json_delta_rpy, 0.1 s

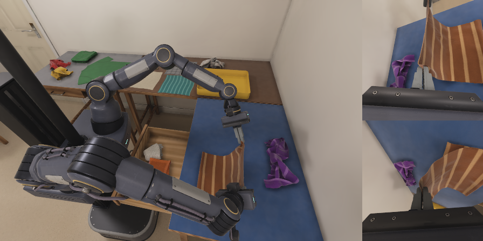R 706 -135 963, 43 61 -67, -87 8 -48, 2. L 721 84 969, 34 -62 -71, -87 7 -48, 2. Base. Camera 550 -405 1589, -13 68 -72, 99 14 -5

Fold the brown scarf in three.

{"right": {"position": {"x": 2.6, "y": -0.3, "z": -2.4}, "grip": 0.00}, "left": {"position": {"x": 2.0, "y": -0.4, "z": -2.6}, "grip": 0.04}}
